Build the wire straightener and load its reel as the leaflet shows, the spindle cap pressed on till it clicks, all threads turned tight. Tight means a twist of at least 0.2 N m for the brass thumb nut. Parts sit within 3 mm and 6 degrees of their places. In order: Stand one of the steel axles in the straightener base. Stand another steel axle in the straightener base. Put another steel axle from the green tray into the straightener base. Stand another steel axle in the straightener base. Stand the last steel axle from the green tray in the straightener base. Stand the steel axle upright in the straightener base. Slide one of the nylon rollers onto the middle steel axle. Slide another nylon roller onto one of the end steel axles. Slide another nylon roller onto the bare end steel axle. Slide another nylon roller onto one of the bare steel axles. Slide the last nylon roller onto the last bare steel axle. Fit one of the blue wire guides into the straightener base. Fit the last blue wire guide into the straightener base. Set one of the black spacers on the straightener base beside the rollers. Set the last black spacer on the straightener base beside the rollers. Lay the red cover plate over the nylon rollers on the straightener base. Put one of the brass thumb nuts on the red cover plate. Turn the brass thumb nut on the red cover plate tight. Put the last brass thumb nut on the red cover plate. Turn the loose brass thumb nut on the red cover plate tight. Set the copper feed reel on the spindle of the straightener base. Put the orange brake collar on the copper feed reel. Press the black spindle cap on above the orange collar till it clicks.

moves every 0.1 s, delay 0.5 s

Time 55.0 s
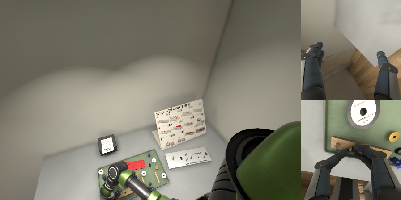C540 R445732312500600500576500565014t500484646i512515647m488514647e526662271 L390684268452567557544574449126t500575645i512426647m488426647e463658183

hold
Rm500502501
hold
Ri500500499
hold
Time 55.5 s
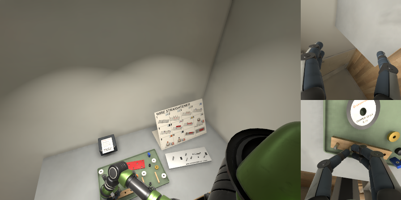C540 R445732312500600500576500565002t500490645i512509646m488508646e526662271 L390684268452567557544574449126t500575645i512426647m488426647e463658183

R500495500
R500486500
R502475500500501500500
R506466501500502500500
R516463506500506500500t500505500i500496500m500495500
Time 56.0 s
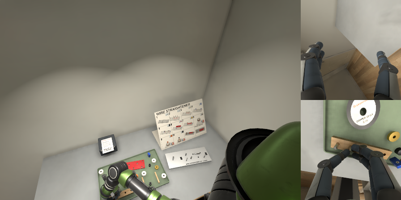C540 R445732312500600500576500565004t500489645i512510647m488510647e526662271 L390684268452567557544574449126t500575645i512426647m488426647e463658183

R530465512500512500500
R544474519500517500500t500501500i500499500m500499500
R555484524500522500500t500502498i500497498m500499499
R561493527500524500500t500505497i500494497m500497498
R564497528500526500500t500507497
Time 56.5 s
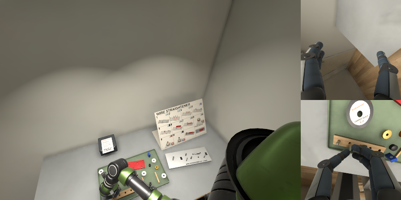C540 R446722313500600500577500563002t500490646i512510646m488509647e528662270 L390684268452567557544574449126t500575645i512426647m488426647e463658183

R565499528500526499500i500493497m500496498
R565500528501526499500
R565500528501526499500
R565500529501526499500
R565500529500526499500
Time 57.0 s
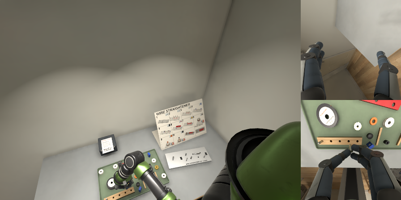C540 R468715322499600499593501538000t500492645i512509647m488504645e538663262 L390684268452567557543574449126t500575645i512426647m488426647e463658183

R565500529500526499500
R565500529500526499500
R565500529501526499500
R565500529501526499500
R565500529501526499500
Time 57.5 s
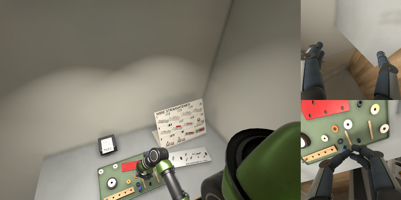C540 R494715334499600500600501501000t500493645i512510646m488503645e541663253 L390684268452567557543574449126t500575645i512426647m488426647e463658183

R565500529500526499500
R565500529500526499500
R565500530500526499500
R566500530500527499500
R566500530501526498500
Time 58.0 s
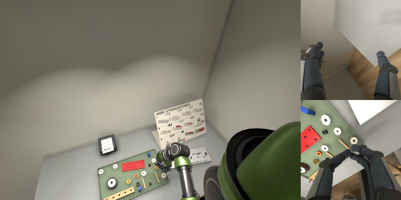C540 R521715346499600500593501464000t500493645i512510646m488503645e538663254 L390684268452567557543574449126t500575645i512426647m488426647e463658183

R566500530501526498500
R565500529500526499500
R565500529500526499500
R561505527500525499500
R555514525501522499500
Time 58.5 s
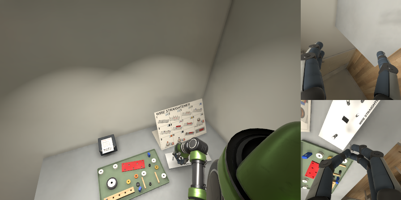C540 R548715358499600499573500432000t500493645i512510646m488503645e538663264 L390684268452567557543574449126t500575645i512426647m488426647e463658183

R544523519501518499500
R529529513501512499500
R515527506
R506517502
R501507500500501499500i500492496
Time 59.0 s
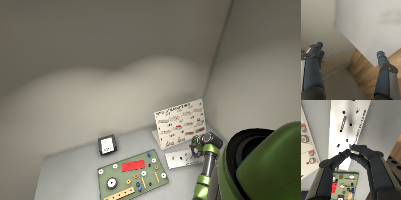C540 R574717370499600500545500410000t500493645i512510646m488503645e545662277 L390684268452567557543574449126t500575645i512426647m488426647e462658182

hold
hold
hold
hold
hold
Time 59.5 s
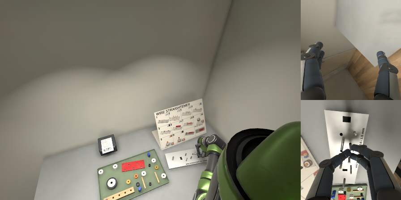C540 R582726373500600500535500406000t500493645i512509646m488503645e548660281 L390684268452567557543574449126t500575645i512426647m488426647e462658182

hold
R499499498
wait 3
R500501499
R501503499
R500505499
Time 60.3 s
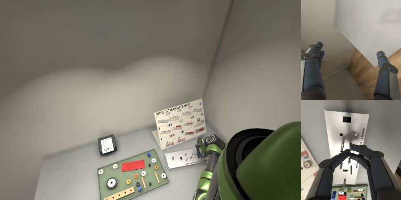C540 R582726374500600500534500406000t500493645i512509646m488503645e548660281 L390684268452567557543574449126t500575645i512426647m488426647e462658182

R499505499
R499505499
R499504500
hold
hold
hold
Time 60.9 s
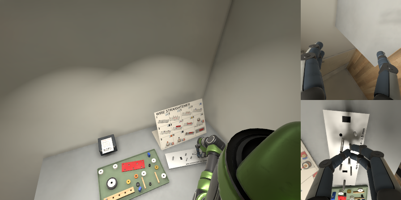C540 R582728373500600500534500406000t500493645i512509646m488503645e548660281 L390684268452567557543574449126t500575645i512426647m488426647e462658182

hold
R499505500
R499510500t500503499i500494498m500499500
R499510500t500501500i500498500
Rt500499500i500501500m500501500
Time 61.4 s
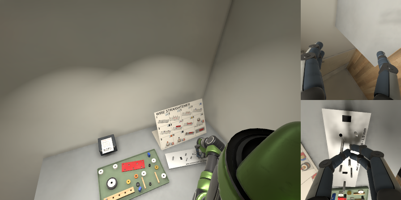C540 R581729374500600500534500406000t500493645i512509646m488503645e548660281 L390684268452567557543574449126t500575645i512426647m488426647e462658182

Rt500498500i500502500m500502500
Rt500497500i500503500m500504500
Rt500496500i500504500m500505500
Rt500494500i500505500m500508501
Ri500502500m500507501
Rm500506501
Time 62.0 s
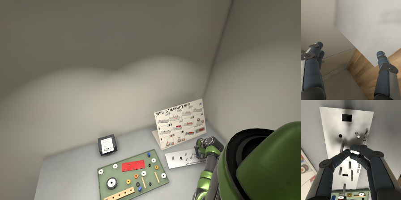C540 R581732374500600500534500406000t500492645i512510647m488503645e548660282 L390684268452567557543574449126t500575645i512426647m488426647e462658182

hold
R499497499m500502501
R498486498
R494474497500499500500t500499500m500501500
R480469491500496500500m500501500
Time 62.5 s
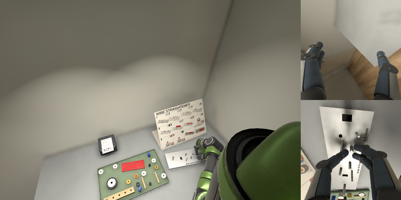C540 R581732374500600500534500406012t500485645i512515646m488512646e548660282 L390684268452567557543574449126t500575645i512426647m488426647e462658182

R464472483500493500500i500501500
R449482475499489500500
R441490471500487500500
R436496469500487500500
R435499469500487500500
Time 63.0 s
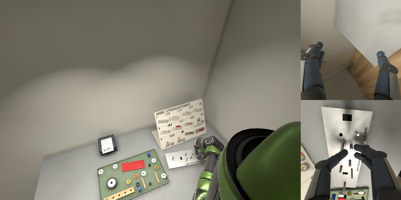C540 R580727374500600500535500406014t500484645i512515646m488515646e547661280 L390684268452567557543574449126t500575645i512426647m488426647e462658182

R434500469500487501500
R435500469500486501500
R435500469500486501500
R435500469500486501500
R435500469500486501500
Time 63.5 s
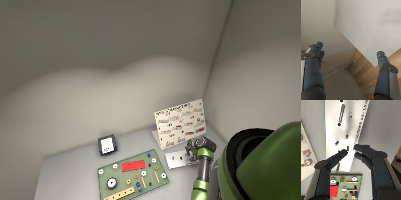C540 R558721364501600500549499413015t500483645i512516646m488515646e539663265 L390684268452567557543574449126t500575645i512426647m488426647e463658183

R435499469500486501500
R435499470500486501500
R434500470500487501500
R434500470500487501500
R434500470500487501500
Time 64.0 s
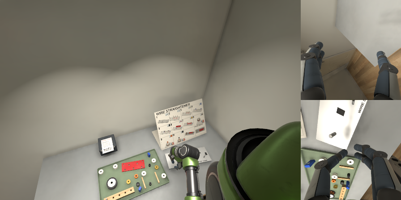C540 R534722353501600500564499423015t500483645i512516646m488515646e537663253 L390684268452567557543574449126t500575645i512426647m488426647e463658183

R435500470500486501500
R434500470499486502500
R434500469499486502500
R434500470499486502500
R434500470500486501500
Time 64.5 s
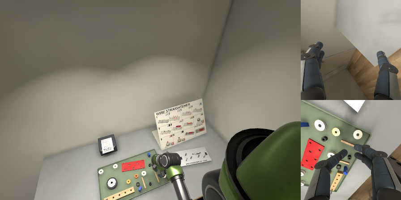C540 R506722341502600500578499437015t500483645i512516646m488515646e542662246 L390684268452567557543574449126t500575645i512426647m488426647e463658183

R434499470500487501500
R433499470500487501500
R433499470499487501500
R434500470499486501500
R436501471499487501500
